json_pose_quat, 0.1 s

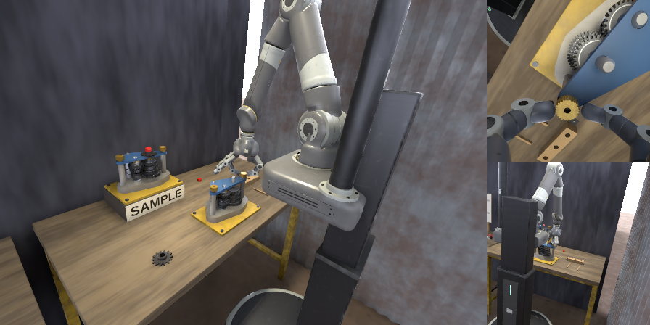R 393 -67 160, 0 0 -100, 81 58 0, 32, tips 0 -29 158, 30 125 157, 0 26 161, -30 124 157. Base. Camera -159 665 589, 56 -74 -37, -77 -63 9
{"arm": {"position": [0.393, -0.067, 0.160], "rotation": [0.001, -0.457, -0.890, 0.001], "gripper": 0.032, "thumb": [0.000, -0.029, 0.158], "index": [0.030, 0.125, 0.157], "middle": [0.000, 0.026, 0.161], "ring": [-0.030, 0.124, 0.157]}, "base": [0.000, 0.000, 0.000]}

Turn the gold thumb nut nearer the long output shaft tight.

{"arm": {"rotation": [0.001, -0.458, -0.889, 0.001], "gripper": 0.025, "index": [0.030, 0.124, 0.158], "middle": [0.000, 0.018, 0.161]}}
